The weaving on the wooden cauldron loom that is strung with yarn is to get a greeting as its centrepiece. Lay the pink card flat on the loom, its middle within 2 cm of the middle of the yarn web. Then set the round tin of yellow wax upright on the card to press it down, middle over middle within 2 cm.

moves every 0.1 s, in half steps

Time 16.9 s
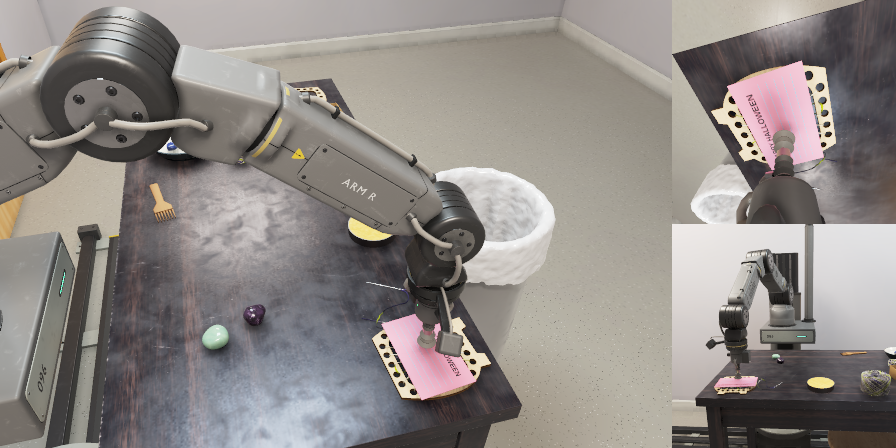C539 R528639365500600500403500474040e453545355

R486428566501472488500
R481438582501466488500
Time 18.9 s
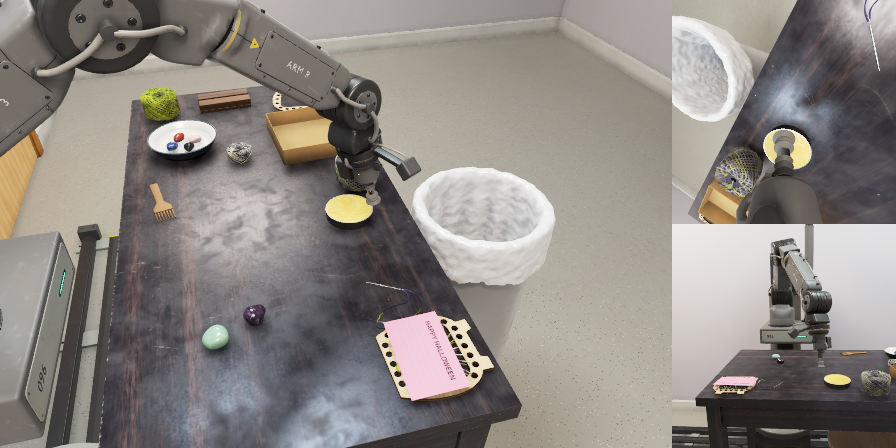C539 R514631428523597513454522414040e443536377

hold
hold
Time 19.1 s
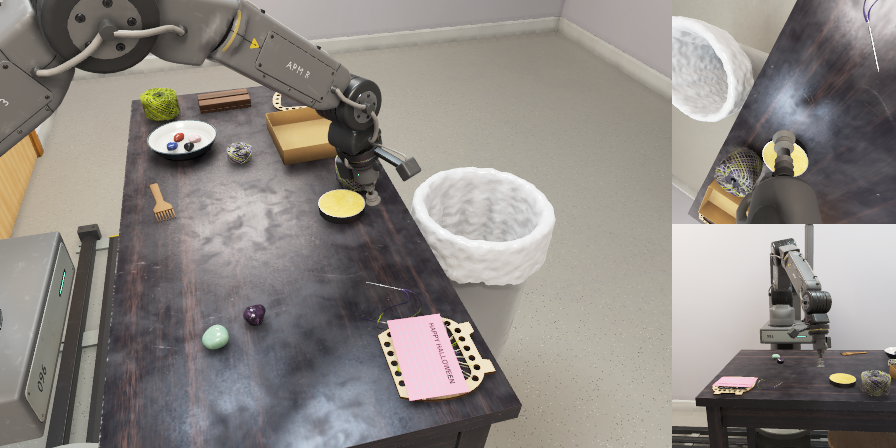C539 R514631428523597513454522414040e443536377

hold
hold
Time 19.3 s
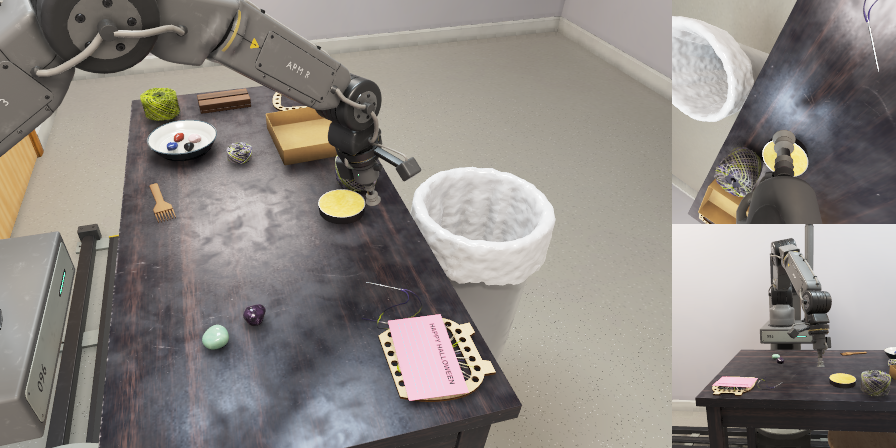C539 R514631428523597513454522414040e443536377

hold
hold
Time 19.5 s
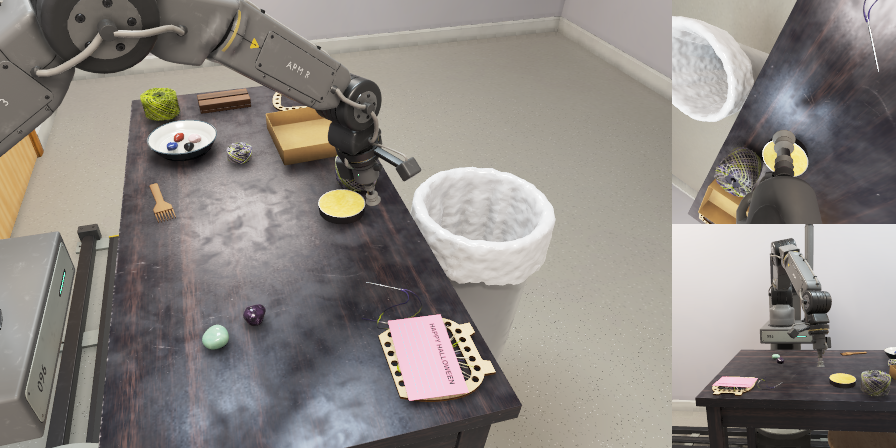C539 R514631428523597513454522414040e443536377

R482508522491500515500
R464516545484500528500e506540546
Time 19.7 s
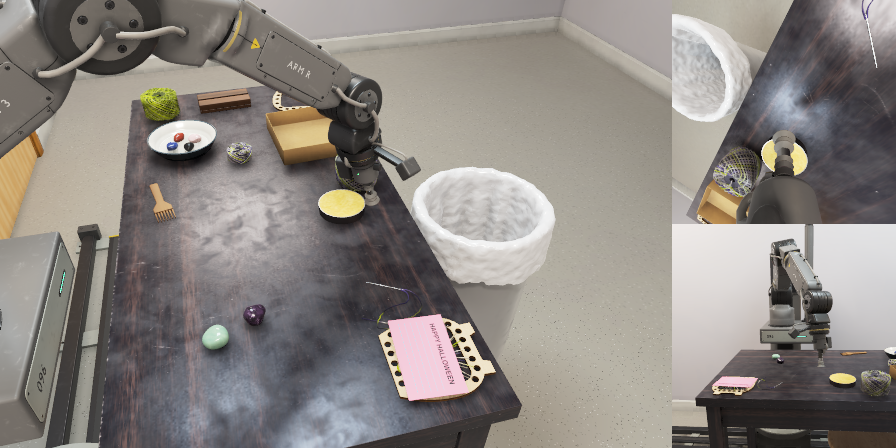C539 R512631429518598510453518414040e444538378

R453526558483500530500
R451530559486500525460
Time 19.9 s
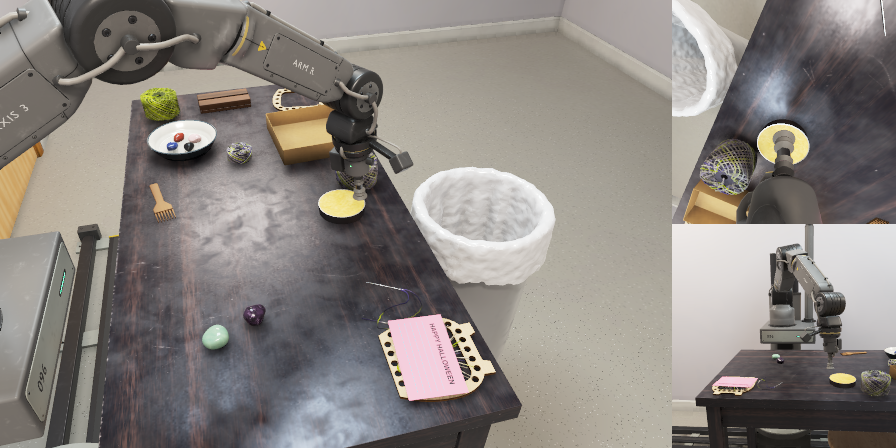C539 R507634436507600504452506413040e444543385

R462540546491500515500
R475544530
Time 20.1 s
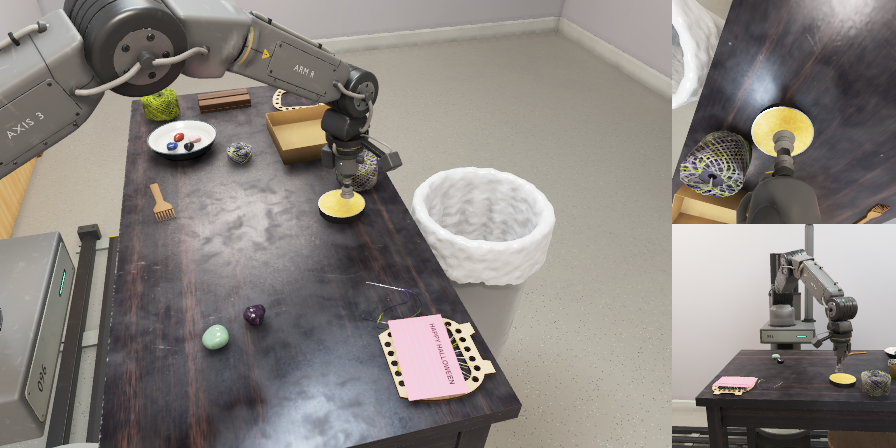C539 R502638442500600500451500413040e445549389

R487536515
R496526504
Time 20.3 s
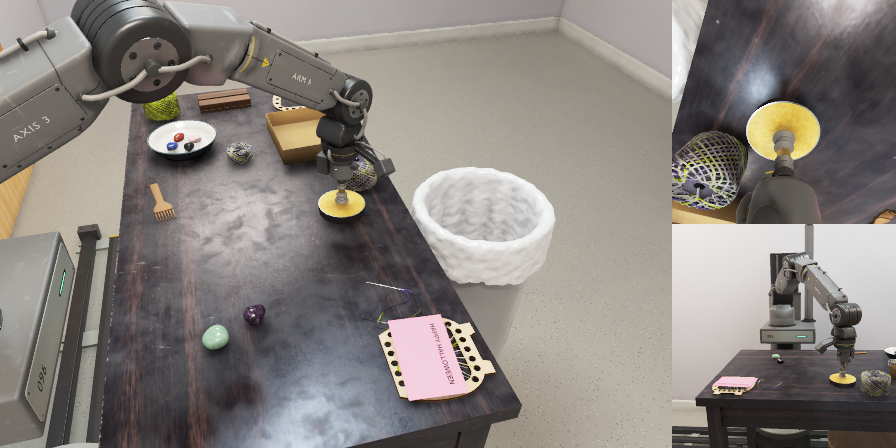C539 R501642443500600500451500413000e445551391

R500516500
R500504500
